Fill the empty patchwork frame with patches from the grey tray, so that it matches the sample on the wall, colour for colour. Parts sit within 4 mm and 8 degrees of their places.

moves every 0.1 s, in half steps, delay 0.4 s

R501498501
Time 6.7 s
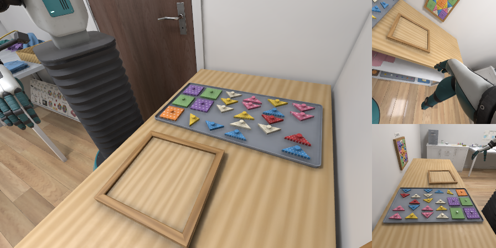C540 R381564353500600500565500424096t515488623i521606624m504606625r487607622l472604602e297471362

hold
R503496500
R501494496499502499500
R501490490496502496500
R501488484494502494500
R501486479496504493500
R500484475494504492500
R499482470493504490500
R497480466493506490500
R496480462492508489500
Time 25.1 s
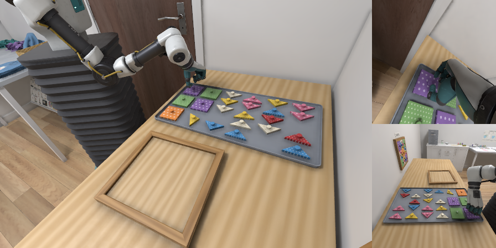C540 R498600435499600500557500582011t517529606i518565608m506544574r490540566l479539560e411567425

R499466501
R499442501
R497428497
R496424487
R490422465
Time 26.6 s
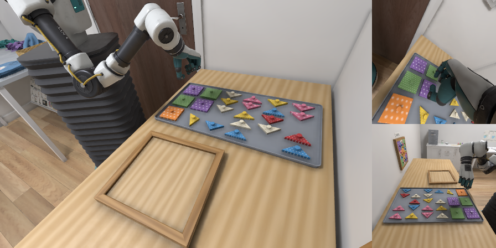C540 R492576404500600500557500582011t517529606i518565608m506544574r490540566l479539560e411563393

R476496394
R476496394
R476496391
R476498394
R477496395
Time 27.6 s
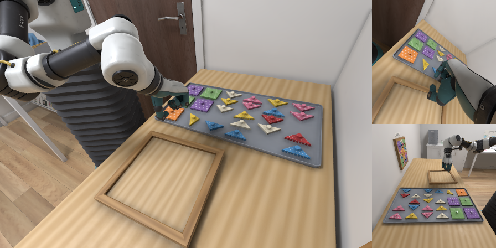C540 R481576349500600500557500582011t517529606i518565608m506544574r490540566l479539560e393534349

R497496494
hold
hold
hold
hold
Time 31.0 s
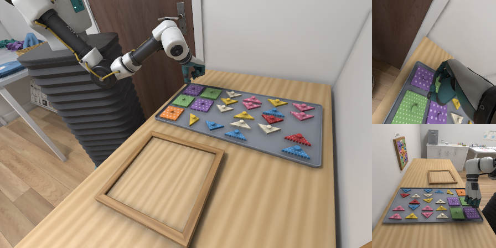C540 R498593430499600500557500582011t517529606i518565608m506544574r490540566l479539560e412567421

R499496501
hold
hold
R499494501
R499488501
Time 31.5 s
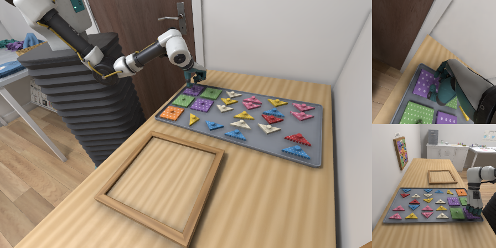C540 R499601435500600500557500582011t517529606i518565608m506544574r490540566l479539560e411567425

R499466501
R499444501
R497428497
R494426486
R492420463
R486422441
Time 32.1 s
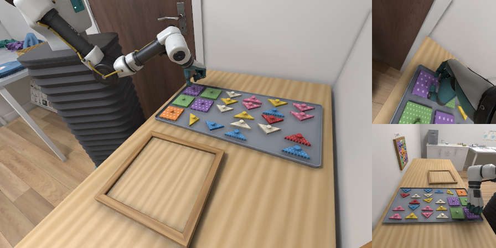C540 R499597435500600500557500582011t517529606i518565608m506544574r490540566l479539560e412567426

R480440418
R477464404
R477484395
R476492394
R476496394
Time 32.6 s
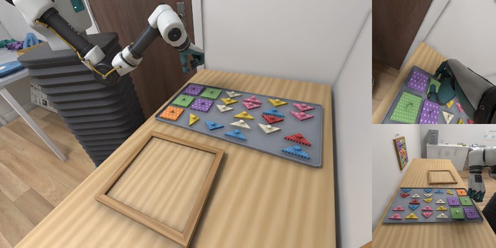C540 R497579426500600500557500582011t517529606i518565608m506544574r490540566l479539560e416565419

R475496393
R475498393
R476498394
R476498391
R477496393
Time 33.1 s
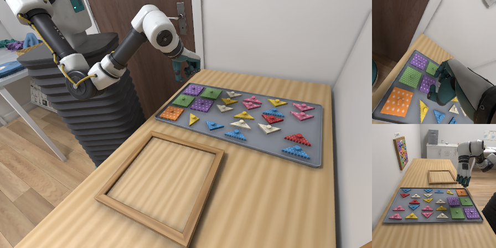C540 R491576399500600500557500582011t517529606i518565608m506544574r490540566l479539560e410561387

R475496393
R476496394
R475498393
R477496395
R479496405
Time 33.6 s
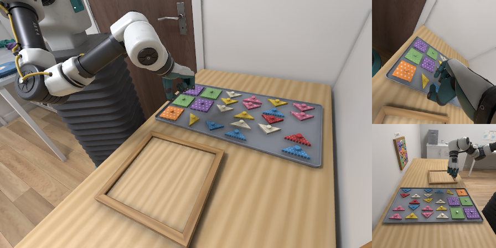C540 R486576372500600500557500582011t517529606i518565608m506544574r490540566l479539560e398547360

R482496419
R484496439
R489496458
R492496477
hold
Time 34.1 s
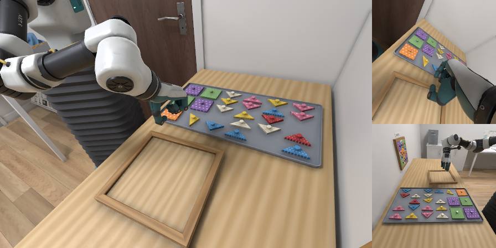C540 R480576346500600500557500582011t517529606i518565608m506544574r490540566l479539560e393533348

hold
hold
R504498530
R511498559
R517498588
R518498600
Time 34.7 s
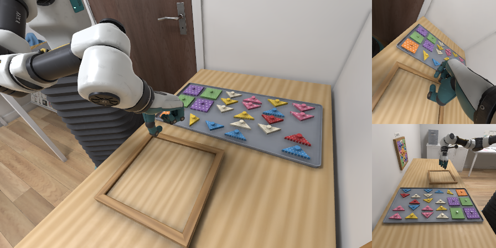C540 R478576337500600500557500582011t517529606i518565608m506544574r490540566l479539560e394530347

R520502607
R521504609
R521506609
R523506610
R521506609
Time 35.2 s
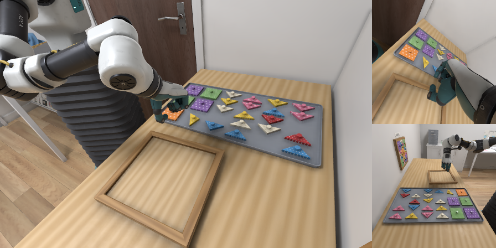C540 R482576352500600500557500582011t517529606i518565608m506544574r490540566l479539560e393535350

R520510607
R520512607
R520514607
R520518607
R521520606
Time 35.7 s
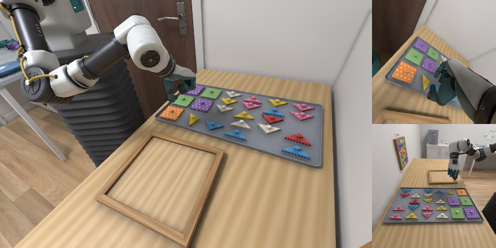C540 R487578379500600500557500582011t517529606i518565608m506544574r490540566l479539560e400551364

R520524605
R518528603
R518536600
R518540595
R516546581
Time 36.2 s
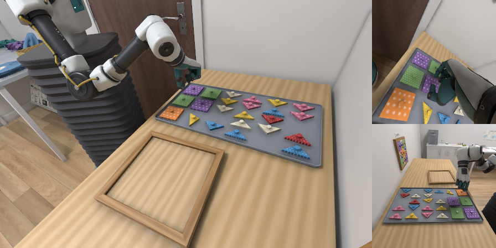C540 R493583406500600500558500582011t517529606i518565608m506544574r490540566l479539560e409564393

R511546562
R504542538
R501536521
R500520508
R497506503
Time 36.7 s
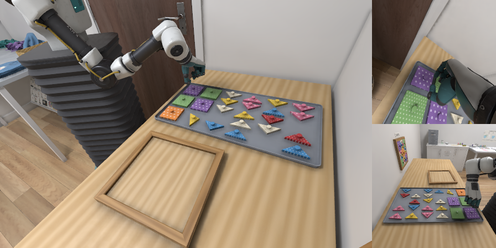C540 R498593430499600500557500582011t517529606i518565608m506544574r490540566l479539560e412567421

hold
R499496501
hold
hold
R499492501
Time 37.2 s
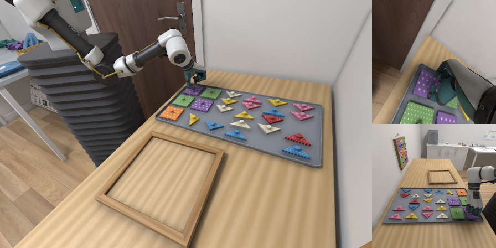C540 R499601435499600500557500582011t517529606i518565608m506544574r490540566l479539560e411567426

R499476501
R499454501
R499436499
R496426493
R493422476
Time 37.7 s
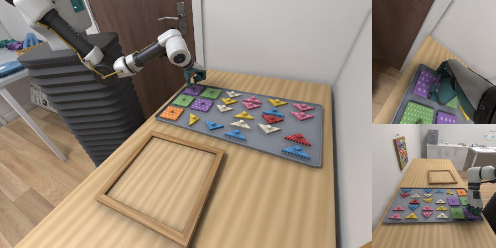C540 R499600435500600500557500582011t517529606i518565608m506544574r490540566l479539560e411567426

R487420453
R484430428
R480452409
R476474397
R475490395
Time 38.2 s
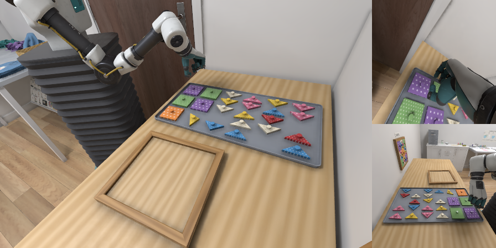C540 R498584432500600500558500582011t517529606i518565608m506544574r490540566l479539560e415566424

R476494394
R476496394
R476496394
R476498394
R476498391
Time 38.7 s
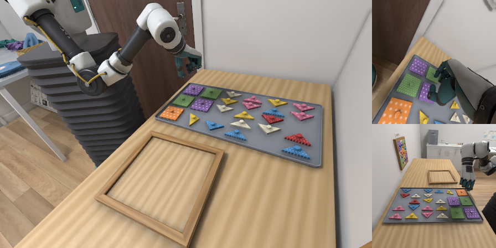C540 R493576407500600500557500582011t517529606i518565608m506544574r490540566l479539560e412564397

R476496394
R475496393
R476496394
R476498391
R477496393
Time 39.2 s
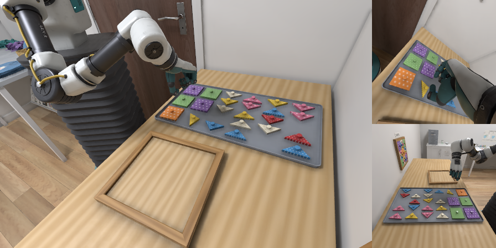C540 R487576380500600500557500582011t517529606i518565608m506544574r490540566l479539560e401552367

R477496398
R479496411
R482496428
R487496448
R492498469
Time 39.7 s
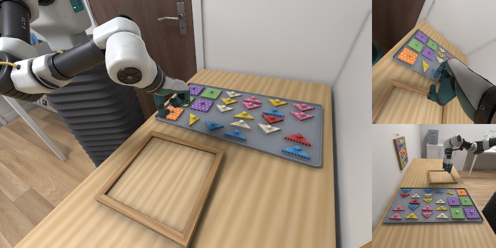C540 R482576352500600500557500582011t517529606i518565608m506544574r490540566l479539560e394536350

hold
R496496499
hold
hold
R504496530
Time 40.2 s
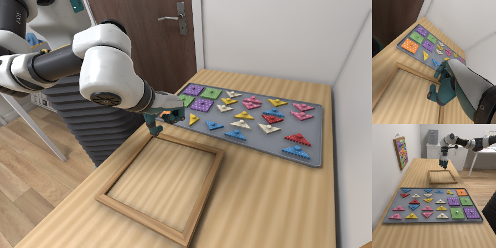C540 R479576338500600501557500582011t517529606i518565608m506544574r490540566l479539560e394530347

R511498559
R517498588
R518500600
R520502607
R521504609
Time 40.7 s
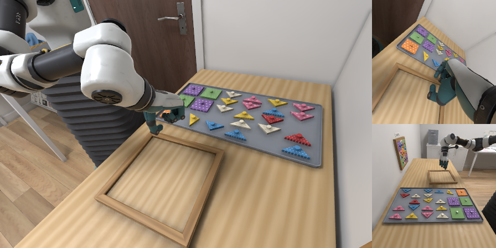C540 R479576341500600500557500582011t517529606i518565608m506544574r490540566l479539560e394530347

R523504610
R523504607
R521508609
R521510609
R520512607
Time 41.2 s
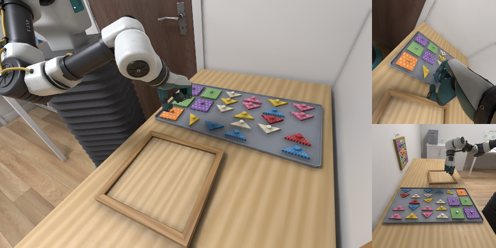C540 R484577366500600500557500582011t517529606i518565608m506544574r490540566l479539560e395540354

R521514609
R520518605
R521520606
R520524605
R518528603
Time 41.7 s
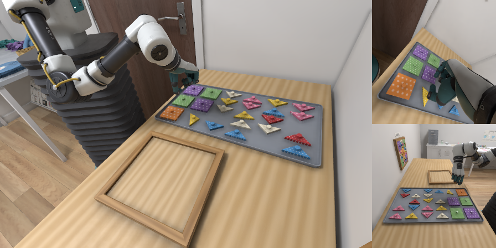C540 R490580393500600500558500582011t517529606i518565608m506544574r490540566l479539560e404557375

R518534600
R517542596
R514548582
R510548564
R506542540
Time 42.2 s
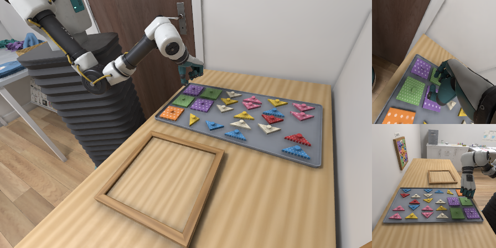C540 R496587419499600500557500582011t517529606i518565608m506544574r490540566l479539560e411566405

R503536523
R500520508
hold
hold
hold
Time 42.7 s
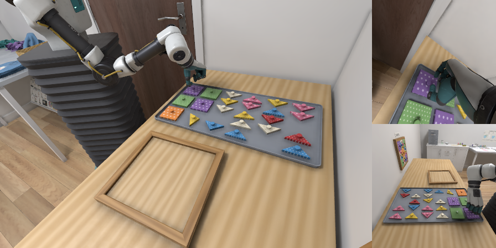C540 R499599435499600500557500582011t517529606i518565608m506544574r490540566l479539560e412567425

R499494501
R499488501
R499466501
R500442500
R499428496
R496426487
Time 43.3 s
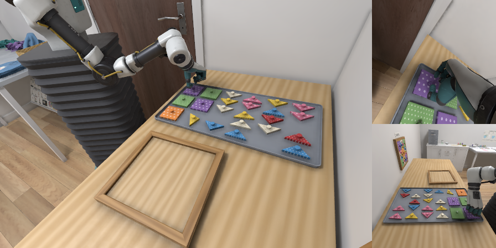C540 R499601435500600500557500582011t517529606i518565608m506544574r490540566l479539560e411567426

R490422465
R486422441
R480442418
R477464404
R476484394
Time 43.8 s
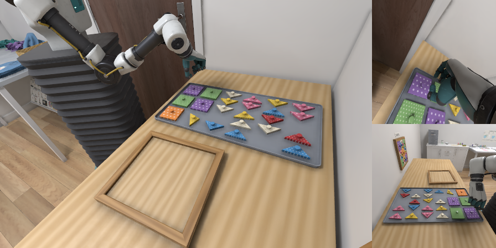C540 R499586433500600500557500582011t517529606i518565608m506544574r490540566l479539560e414566425

R476492394
R476496394
R476496394
R475496393
R475498393
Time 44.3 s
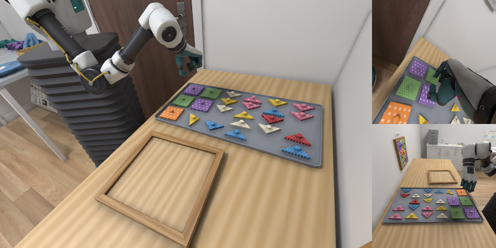C540 R494576410500600500557500582011t517529606i518565608m506544574r490540566l479539560e414564400

R476498394
R477496393
R477496393
R476496391
R475498395
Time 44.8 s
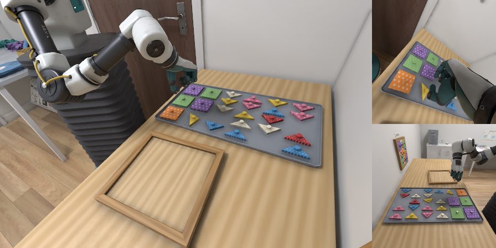C540 R488576383500600500557500582011t517529606i518565608m506544574r490540566l479539560e402553369

R475496395
R479496405
R482496419
R486496441
R489496458
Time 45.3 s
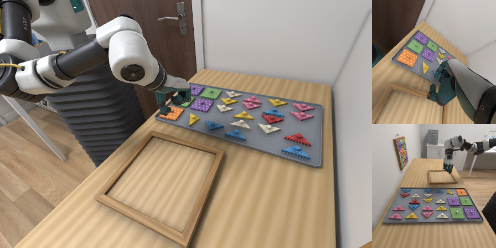C540 R482576355500600500557500582011t517529606i518565608m506544574r490540566l479539560e394537351

R493496479
R496496493
hold
hold
hold
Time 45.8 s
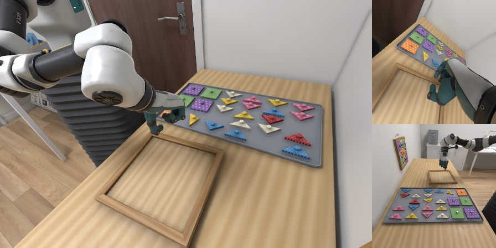C540 R479576338500600500557500582011t517529606i518565608m506544574r490540566l479539560e394530347

R504498530
R511498559
R517498588
R518498600
R520502607
R521504609
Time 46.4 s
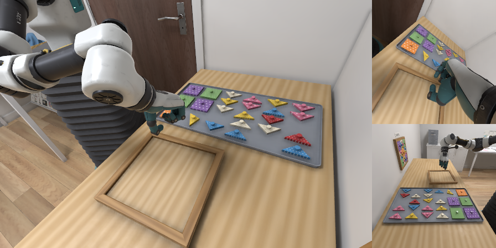C540 R479576341500600500557500582011t517529606i518565608m506544574r490540566l479539560e394530347

R521504609
R521506609
R521508609
R521510609
R520512607
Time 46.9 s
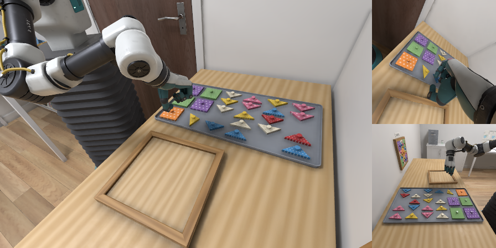C540 R485577366500600500557500582011t517529606i518565608m506544574r490540566l479539560e395541354

R520514607
R520518605
R521520606
R520524605
R518528603
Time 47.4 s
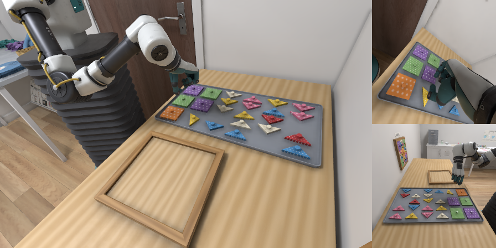C540 R490581393500600500558500582011t517529606i518565608m506544574r490540566l479539560e404557375

R518534600
R518540598
R514546582
R511546562
R506544540
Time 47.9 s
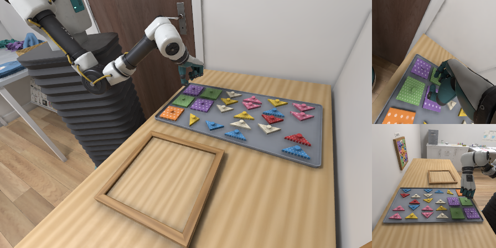C540 R496588419499600500557500582011t517529606i518565608m506544574r490540566l479539560e411566405

R503536520
R499520507
R497506503
hold
hold
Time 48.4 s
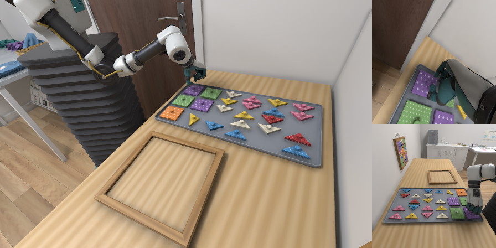C540 R499599435499600500557500582011t517529606i518565608m506544574r490540566l479539560e412567425

hold
R500494503
R499486501
R499466501
R499444501
R499430496
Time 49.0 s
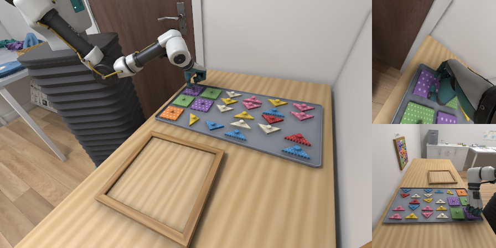C540 R499601435500600500557500582011t517529606i518565608m506544574r490540566l479539560e411567426

R496424487
R492422463
R486422441
R482440417
R479460402
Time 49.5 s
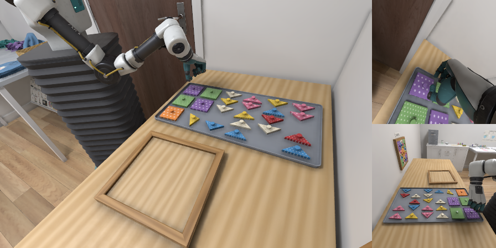C540 R499590435500600500557500582011t517529606i518565608m506544574r490540566l479539560e413566426

R475484395
R475494395
R475498393
R476496394
R476496394
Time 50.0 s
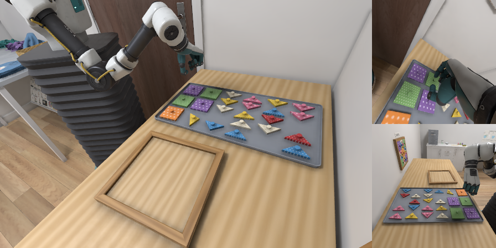C540 R495576416500600500557500582011t517529606i518565608m506544574r490540566l479539560e415565407

R477496393
R476498391
R476496394
R476496394
R476496394
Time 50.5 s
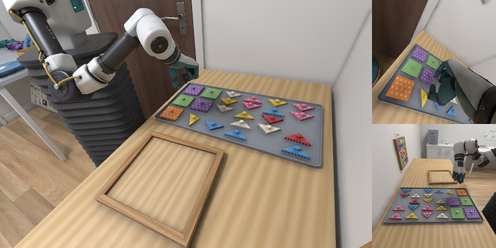C540 R489576388500600500557500582011t517529606i518565608m506544574r490540566l479539560e405557375

R475498393
R476498394
R479496405
R482496419
R486496441
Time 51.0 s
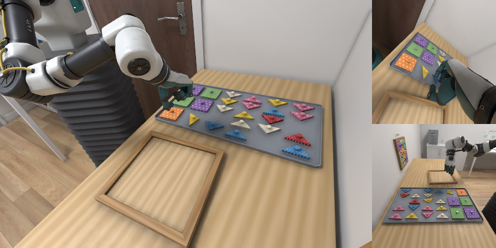C540 R484576361500600500557500582011t517529606i518565608m506544574r490540566l479539560e395540354

R489496458
R493496479
R496496493
hold
hold
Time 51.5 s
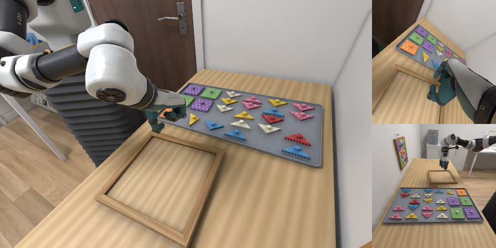C540 R479576340500600500557500582011t517529606i518565608m506544574r490540566l479539560e394531348

hold
R503498531
R510498561
R516498586
R518498600
R520502607
